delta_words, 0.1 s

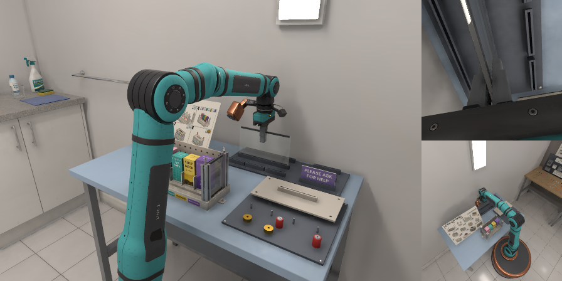R 216 441 1116, 0 100 1, -57 1 -82, 4. Base. Camera 1377, 0 37 93, 100 1 0

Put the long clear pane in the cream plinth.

R left 8 up 49 near 10 tipnear 1 close 4 B500500500
